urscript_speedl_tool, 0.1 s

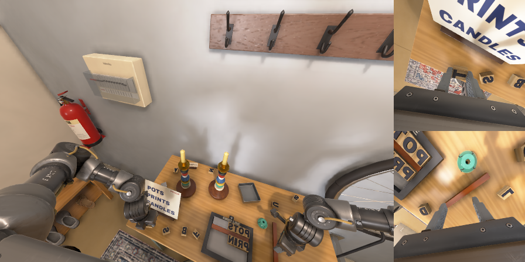R 365 750 129, 0 100 0, 73 0 69, 60. L -233 773 206, 1 100 0, 99 -1 -11, 33. Base. Camera 823, 0 65 76, 100 0 0

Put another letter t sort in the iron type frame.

speedl(in_tool([0.000, 0.000, 0.000, 0.00, 0.00, 0.00]), a=5) # right
rq_move(117) # right
speedl(in_tool([-0.004, 0.232, -0.045, 0.00, 0.02, 0.85]), a=5) # left
rq_move(202) # left
set_base([0.000, 0.000, 0.00])
